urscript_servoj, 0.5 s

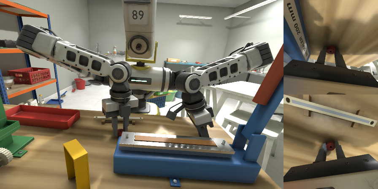R joints 121 24 -107 118 -66 74 -126, 331 -47 17, 0 1 -100, -53 85 1, 27. L joints 131 42 -124 126 -76 95 -17, 338 246 20, 0 43 -90, -100 -1 0, 27. Torso joints 220. Base. Camera 742 23 295, -95 -1 -32, -3 100 7
servoj([2.1180, 0.4229, -1.8737, 2.0511, -1.1439, 1.2931, -2.2069]) # right
rq_move(193) # right
servoj([2.2818, 0.7408, -2.1594, 2.2019, -1.3219, 1.6546, -0.3042]) # left
rq_move(193) # left
set_torso([0.220])
set_base([0.000, 0.000, 0.0000])

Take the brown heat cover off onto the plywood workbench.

servoj([2.1273, 0.4262, -1.8607, 2.0445, -1.1288, 1.3087, -2.2129]) # right
rq_move(163) # right
servoj([2.2952, 0.7433, -2.1506, 2.1987, -1.3072, 1.6672, -0.3118]) # left
rq_move(163) # left
